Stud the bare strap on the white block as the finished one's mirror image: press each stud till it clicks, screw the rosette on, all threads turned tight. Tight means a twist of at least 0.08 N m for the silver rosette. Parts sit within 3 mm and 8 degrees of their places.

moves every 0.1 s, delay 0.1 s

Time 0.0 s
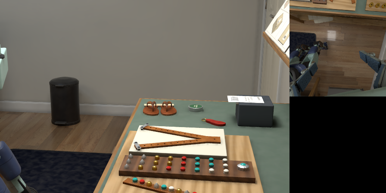C516 R410549489500600501521501402138e382443563

hold
B502498500
B508492500
B515485500
B522478500
B527472500
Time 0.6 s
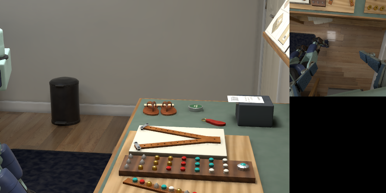C516 R417549485500600501521501402138e389443559

B530469500
B531468500
B531468499
B529471499
B524476500
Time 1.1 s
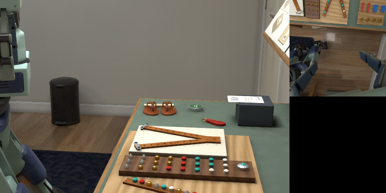C516 R437549471500600501521501402138e408443546

B518482500
B510489500
hold
hold
R507504507499501500460 B500500500
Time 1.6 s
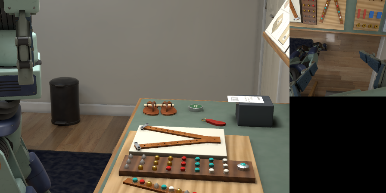C516 R443549467500600501521501402138e414443542

R517509514499502500460
R528515521499504500460
R533518527500505500460
R537520530500505499460
R539521530500505499460
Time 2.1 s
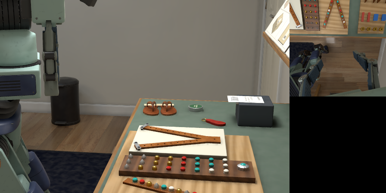C516 R458557479500600500514500401092e418443544

R537520530500506500460
R537520530501506500460
R537520530500505499460
R537520530500505499472
R537520530500505499500
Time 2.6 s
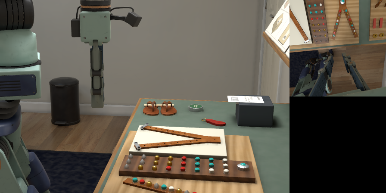C516 R478568495499600499503499400021e427445543

R537520530501505499500
R537520530501506499500
R537520530500506499500
R538520530500505499500
R536519529500505499500e525512497
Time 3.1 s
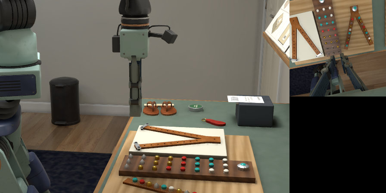C516 R498580512500600500493500400020e441450542

R529516524500504499500
R520511517500503499500
R511505509
hold
hold
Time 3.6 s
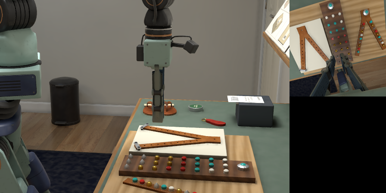C516 R508585520500600499488499401020e448453542

R499500499501500500500
R500500500
hold
R502500500
R509503497
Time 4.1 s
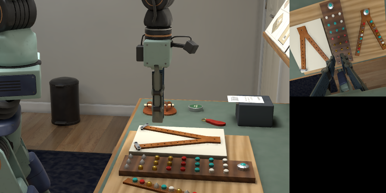C516 R508585520500600500488500401020e448453541

R519508494
R530513491
R538517489
R541520488
R541522488
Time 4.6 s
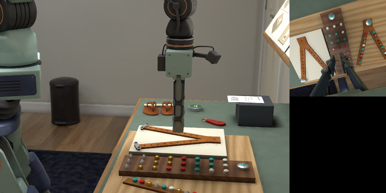C516 R524592515499600501488500401020e461465536

R539526489499500499500
R535529490
R523527494
R512522496
R505512498
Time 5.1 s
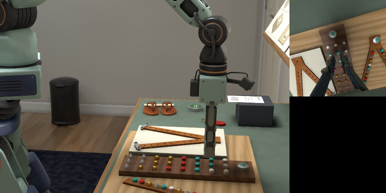C516 R539606510499600500488500401020e474481532

hold
hold
hold
R501506499
R501512498
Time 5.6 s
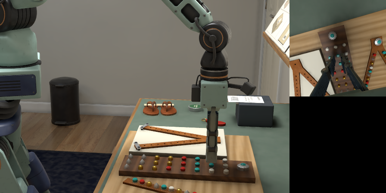C516 R540608510500600500488500401020e475482532

R501512499
R500507500
R500503500
R500501500
hold
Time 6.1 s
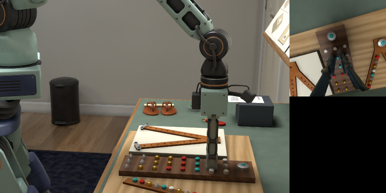C516 R540612510500600500488500401020e476485531

R500500500500500500480
hold
hold
hold
hold
hold
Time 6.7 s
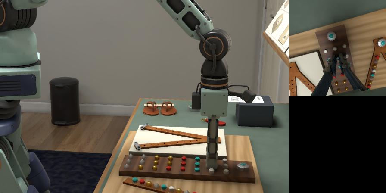C516 R540612510500600500488500401011e476485531

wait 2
R500493500
R500486501
R500483505500503500500
R499485512500507500500
R498488526500508500500
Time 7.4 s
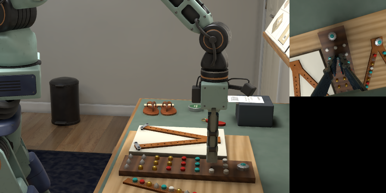C516 R540606511500600500485500401011e474480534

R497492539500508500500
R496496546500508501500
R496499546501508501500
R496500546501508500500
R497500545501508500500
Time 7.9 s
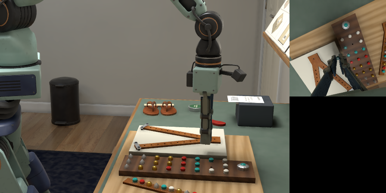C516 R538603533500600500470500405011e475473548

R497500545500508500500
R497501544500508500500e501494522
R497502535501508500500
R498502524501507500500
R499502512501504500500
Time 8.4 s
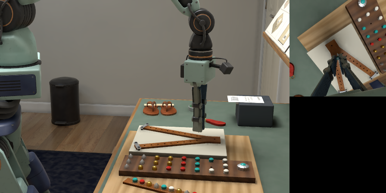C516 R536604555500600500456500410011e475470559

hold
hold
R500500499
hold
R500505500
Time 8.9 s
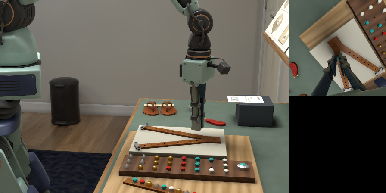C516 R536604557500600500453500411011e475470559

R499510499
R499510499
R500507500
R500507500499501500500
R500508500
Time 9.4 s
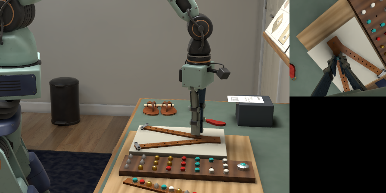C516 R536608556500600500453500411011e477472559

R500507500500500500500
R500509500
hold
hold
hold
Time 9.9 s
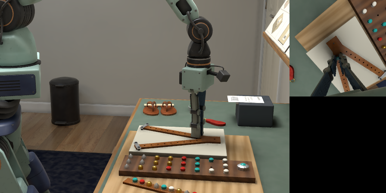C516 R536609556500600500453500412011e478473559

R500503500
R499500500500500500510
R499499500500500500509
hold
hold
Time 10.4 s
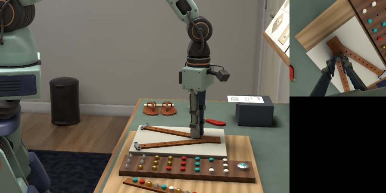C516 R536609556500600500453500412020e477473559

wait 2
R501494500
R500488499
R498488496500497500500
R494492490500493500500
R489496476500492500500
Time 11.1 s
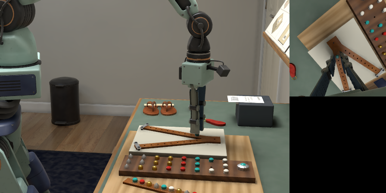C516 R535605555500600500456500410020e475470558

R483498463500492500500
R479500457500492501500
R478500457500492501500
R479500458500492500500
R479500458500492500500
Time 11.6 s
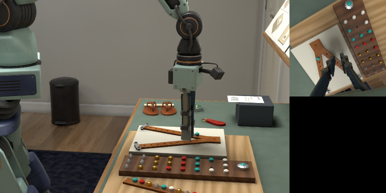C516 R525604535500600500470500405020e468467544

R479500457499492500500
R480501458499492501500
R484505467500492501500
R489509478500493500500
R495507489499495500500
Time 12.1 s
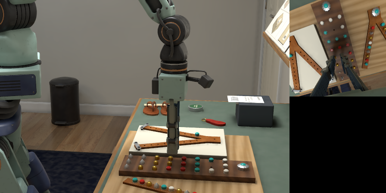C516 R516605515500600500485500401020e462468533

R498503497
hold
hold
R500506500
R500512500
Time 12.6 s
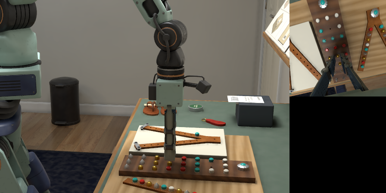C516 R515607513500600499488499401020e463469532

R500512500
R500507500
R500503500
hold
hold
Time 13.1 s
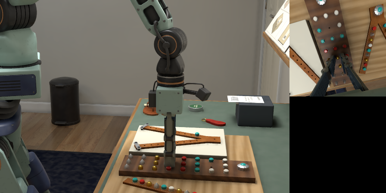C516 R515611513500600499488499401020e465471532

R500500500500500500480
hold
hold
hold
hold
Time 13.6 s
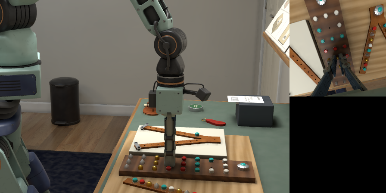C516 R515611513500600499488499401011e465471532

hold
R500493500
R500486501500501500500
R501483505501504500500
R504485511501507500500
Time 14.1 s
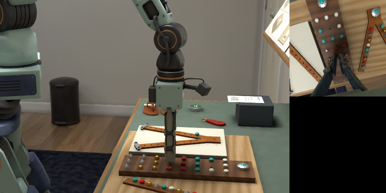C516 R515607514500600500486500401011e463468533

R510489525500508500500
R515493539500508500500
R517496545500508500500
R517499545500508500500
R517500545501508500500
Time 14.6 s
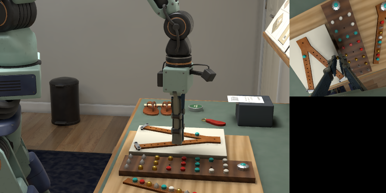C516 R522603533500600500471500404011e467465546

R518500545501508500500e511503522
R517500545501508500500e511504523
R516501543500508500500e510504524
R513501534500507499500
R509502523500507499500
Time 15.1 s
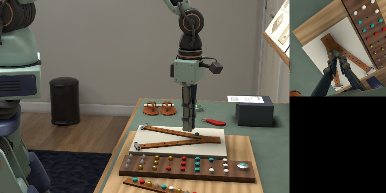C516 R530603554500600500458500409011e472467556

R504502511501505500500
hold
hold
R500500499
R500501500
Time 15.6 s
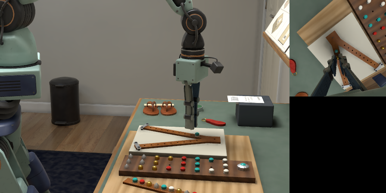C516 R532604558500600500453500412011e473468560

R500505500
R500509500
R501510500
R501508500
R500507500
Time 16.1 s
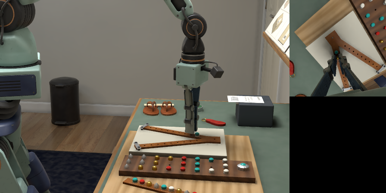C516 R532608559500600500453500412011e475470560

R499507500
R500507500
R500509500
hold
R499507500
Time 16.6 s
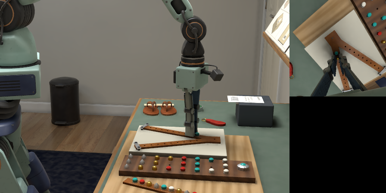C516 R532609558500600500453500412011e476471560

hold
hold
R499503500
R499500500500500500510
R499499500500500500509
hold
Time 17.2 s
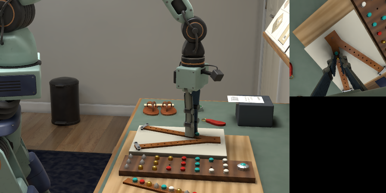C516 R532609559500600500453500412020e476471560

hold
hold
hold
R500494500
R500488500500499500500
R497488497500497500500
